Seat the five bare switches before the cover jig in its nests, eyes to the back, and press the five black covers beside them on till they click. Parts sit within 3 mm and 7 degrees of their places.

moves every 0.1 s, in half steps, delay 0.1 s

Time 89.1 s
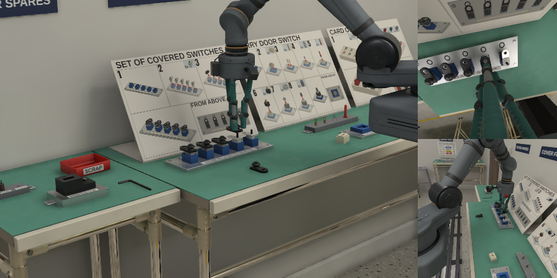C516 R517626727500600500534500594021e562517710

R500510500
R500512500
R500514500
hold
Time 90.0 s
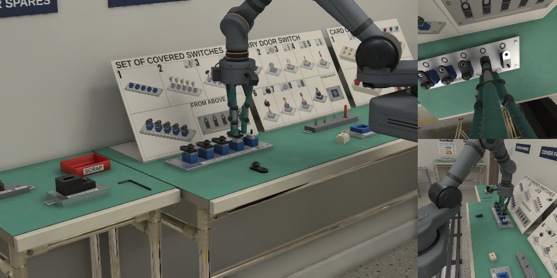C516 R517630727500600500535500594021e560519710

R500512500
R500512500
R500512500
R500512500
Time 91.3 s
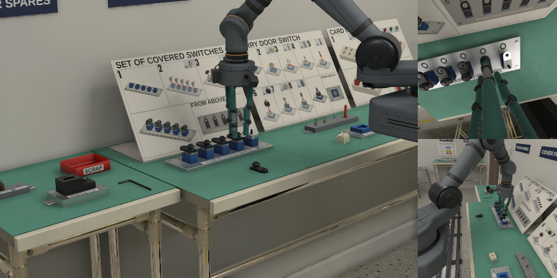C516 R517631727500600500535500594033e560519711

R504486492500494500500
R506474479500484500500
R515476447500460500500
R523488415500434500500
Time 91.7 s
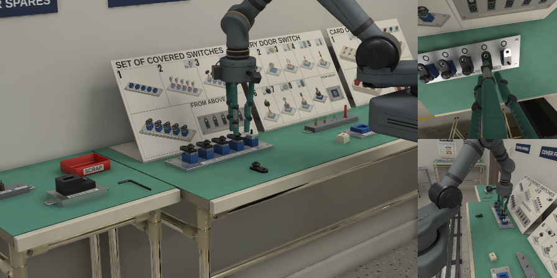C516 R519627721500600500520500598033e563516707

R528500399500420500500
R530508396500418500500
R528512403499420498500
R525512414499426498500
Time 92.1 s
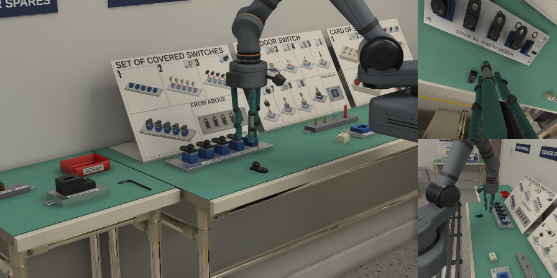C516 R524628701499600500467499594033e566512697

R518508438499446498500
R511504461500470500500
R505502482498486501500
hold
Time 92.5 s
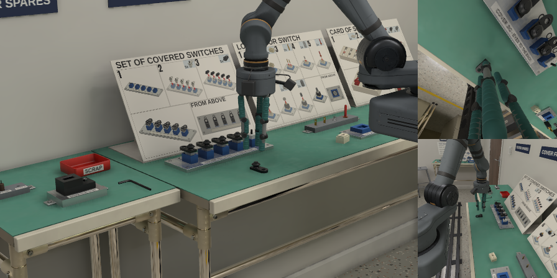C516 R527629689499600501436499577033e567511689

hold
hold
hold
R500516500
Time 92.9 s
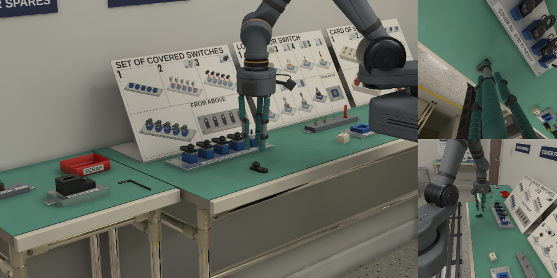C516 R527629689499600500435500576033e567511689

R501534502
R500542500500502500500
R502540499
R502532499
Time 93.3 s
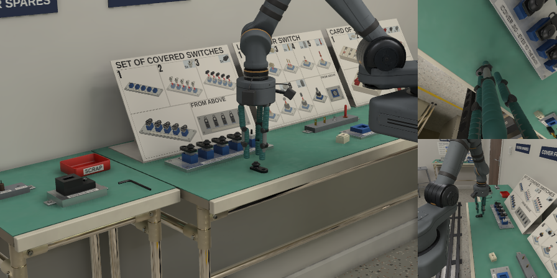C516 R527636689500600500436500577033e563514689

R500524500500500500500
R500516500
R500508500
hold
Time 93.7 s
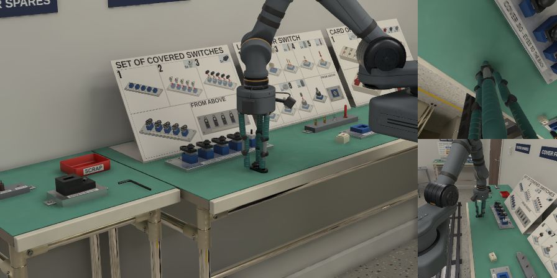C516 R527641689500600500436500577033e559517689

R500500500
R498500501500500500467
hold
R500500500
hold
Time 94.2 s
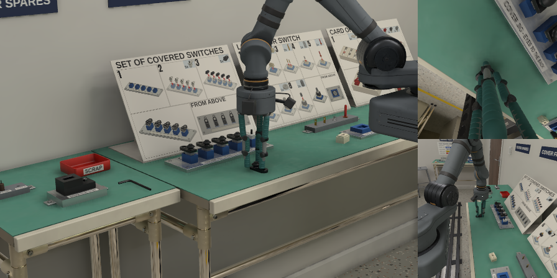C516 R527641689500600500436500577027e559518689

hold
hold
hold
hold
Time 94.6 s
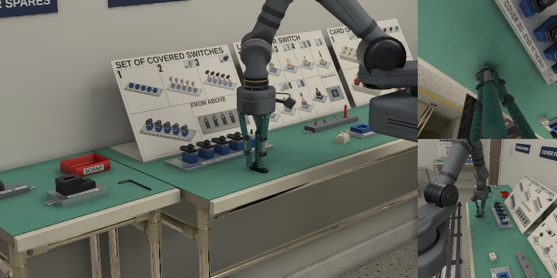C516 R527641689500600500436500577021e559517689

hold
hold
R501486502
R499470504500504500500
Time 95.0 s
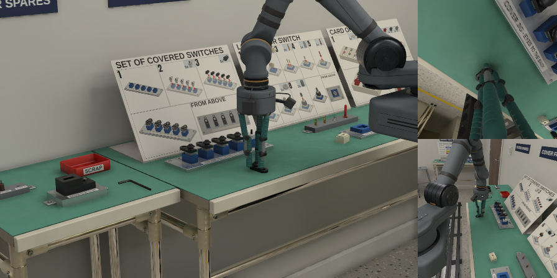C516 R527641689500600500436500577021e559517689

R501452516500528500500e532476502
R501442529500552500500
R501450537500568500500
R501464544499580498500
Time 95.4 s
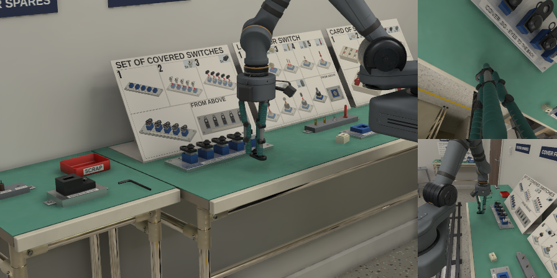C516 R527630694499600500459500591021e568511691

R499476544499584498500
R497480543502582499500
R499482544502582499500
R499484544502582499500
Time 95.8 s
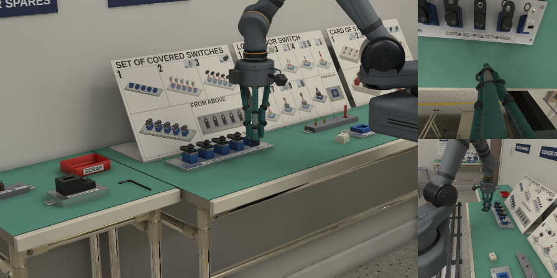C516 R527625702500600499513501599021e570510694

R499488544500582500500
R499488544500582500500
R501490544500582500500
R501492544502582499500
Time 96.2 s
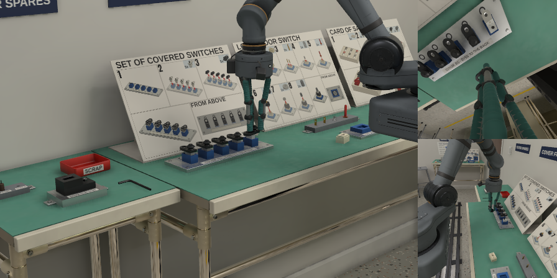C516 R527622713500600499575501567021e571510700

R499494544502584499500
R499494542500584500500
R499494542500582500500
R501496542503580501500
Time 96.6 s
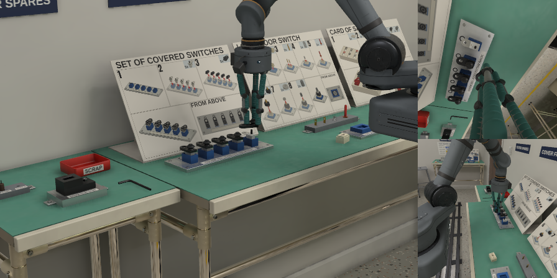C516 R528620721500600499599500516021e571511703

R500500540503582501500
R499504536500582500500
R499508536500580500500
R500514532502572499500
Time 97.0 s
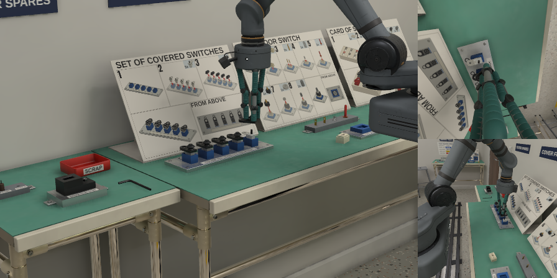C516 R528621731500600500586500449021e570513708

R500518521502552499500
R500522513501528502500
R500518506501512502500
R501510502
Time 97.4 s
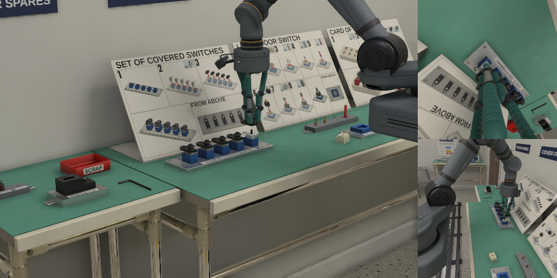C516 R528625735500600500564500423021e568516710

hold
R499502498
hold
hold
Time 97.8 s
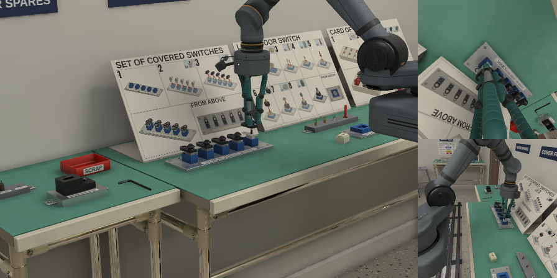C516 R528626736500600500564500423021e568516710

hold
R500504500
R500508500499500498500
R500510500
R498512501
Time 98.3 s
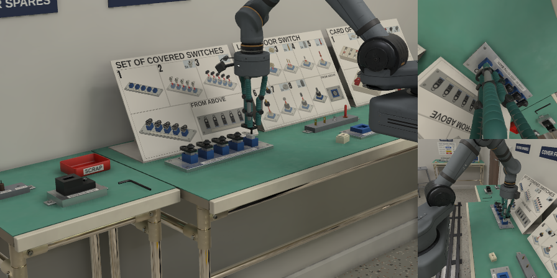C516 R528627735500600500564500423021e567516711

R500514500
R500512500e495510497
R500508500
hold
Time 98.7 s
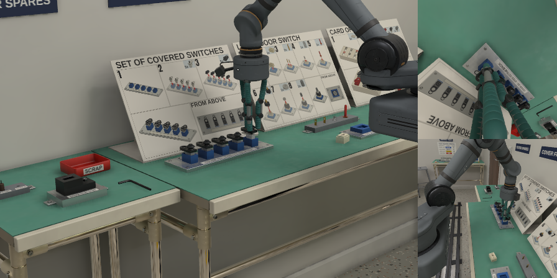C516 R527629736500600500564499423021e566518711

hold
hold
R500504500
R500510500
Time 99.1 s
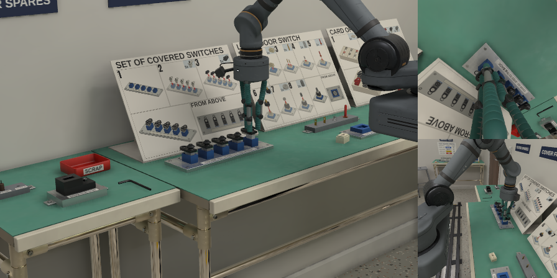C516 R528630735500600500564500423021e566519711

R500512500
R500512500
R500512500
R500512500
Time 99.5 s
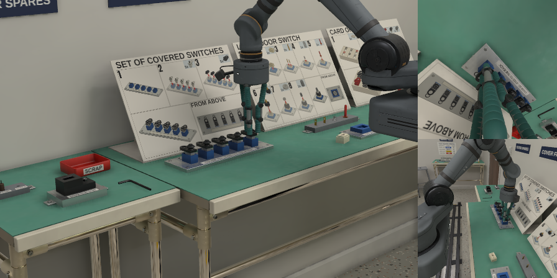C516 R528632735500600500564500423021e565520711

R500506500
R500498500500500500512
R500494500
R500492500
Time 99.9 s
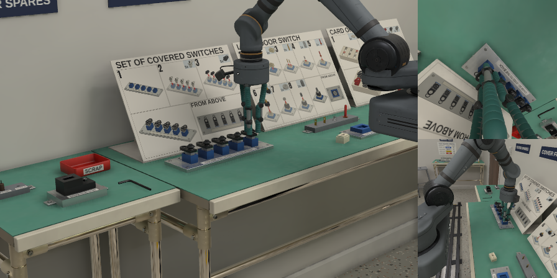C516 R527632736500600500564500423024e565519711

hold
hold
hold
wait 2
R502482499
